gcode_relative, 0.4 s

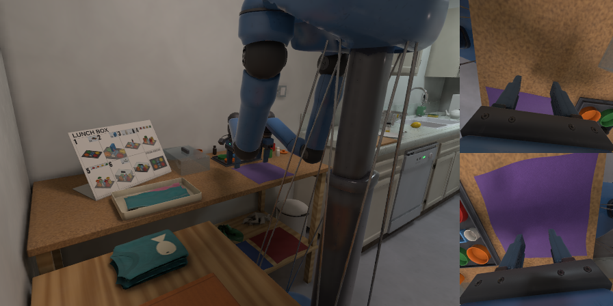R 440 -300 79, 9 -2 -100, -97 22 -9, 47. L 485 -119 79, 4 -1 -100, 97 -22 4, 57. Base. Camera -361 807 516, 66 -70 -29, -72 -69 2

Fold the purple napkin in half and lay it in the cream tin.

T1 G91 G1 X-18.2 Y-69.4 Z-23.0 A1.0 B3.1 C0.2 S46.8
T2 G91 G1 X-18.8 Y-75.7 Z-22.7 A0.5 B1.9 C0.0 S57.2
